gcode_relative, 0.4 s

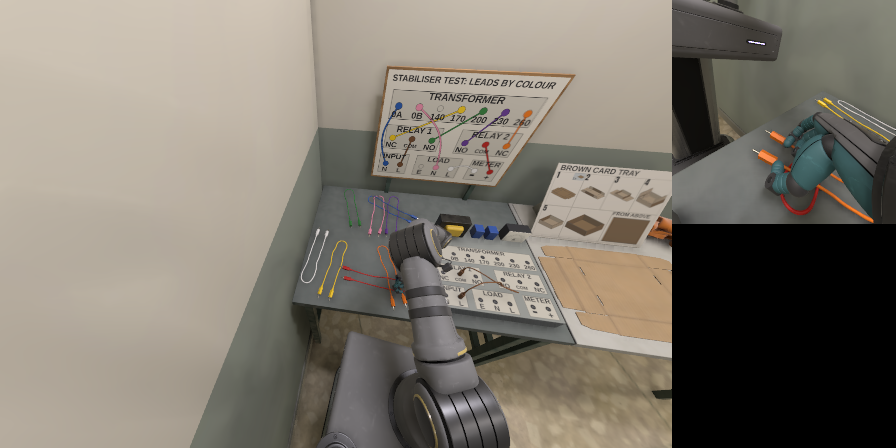R 373 29 31, -44 -20 -88, -41 91 0, 13, tips 14 22 90, 14 57 91, 5 37 62. Base. Camera 14 179 765, 62 17 -77, 26 -97 0

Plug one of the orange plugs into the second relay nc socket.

G91 G1 X-7.6 Y-3.8 Z-20.6 A0.0 B0.0 C0.0 S12.7
